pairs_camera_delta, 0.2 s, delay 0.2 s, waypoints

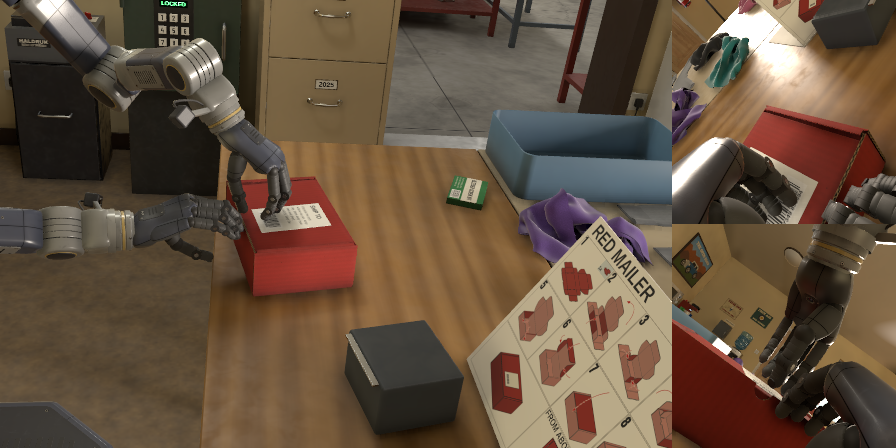R -186 26 1206, 69 49 53, 66 -72 -20, 52, tips 15 16 125, 21 79 126, 4 86 126, -13 79 122, -28 81 109. L -130 -26 1212, -10 87 49, -96 -21 17, 23, tips 15 -29 124, 21 -67 126, 3 -68 126, -12 -65 121, -28 -65 110. Base. Camera 675, 9 -87 -49

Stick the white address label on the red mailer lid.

R: position x=-1 y=-20 z=-40 rotation rx=-2.8 ry=-7.6 rz=+5.7 grip=+11 thumb thumb_x=+0 thumb_y=-8 thumb_z=+0 index index_x=+0 index_y=+6 index_z=+0 middle middle_x=+0 middle_y=-1 middle_z=+0 ring ring_x=+0 ring_y=+7 ring_z=+0 little little_x=+1 little_y=+4 little_z=+0 | L: position x=-1 y=-47 z=+12 rotation rx=+0.6 ry=-6.2 rz=-5.8 grip=+40 thumb thumb_x=+0 thumb_y=+21 thumb_z=+0 index index_x=+0 index_y=-20 index_z=-1 middle middle_x=+1 middle_y=-18 middle_z=-1 ring ring_x=+0 ring_y=-21 ring_z=+0 little little_x=+0 little_y=-23 little_z=+0 | base forward=+0 left=+0 turn_left=+0.0
